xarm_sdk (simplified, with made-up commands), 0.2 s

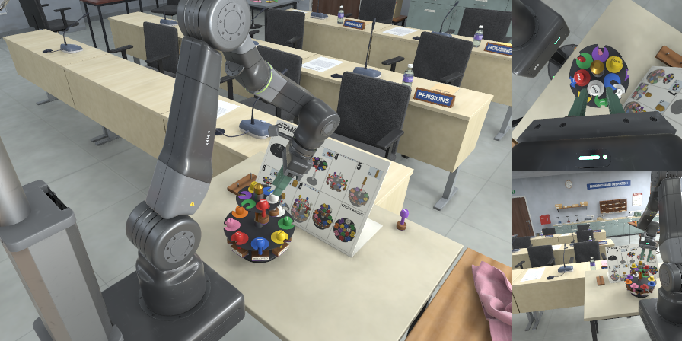R 417 0 234, -31 32 -90, 73 68 -1, 35. Base. Camera -223 -562 850, 59 59 -55, 70 -71 -2
arm.set_servo_cartesian([416.5, 0.0, 234.2, -179.7, -26.4, 132.7])
arm.set_gripper_position(269)
base.move(0.0, 0.0, 0.0)

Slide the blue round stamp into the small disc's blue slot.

arm.set_servo_cartesian([453.9, -8.1, 253.9, -180.0, -25.4, 133.3])
arm.set_gripper_position(368)
base.move(0.1, 0.0, 0.0)
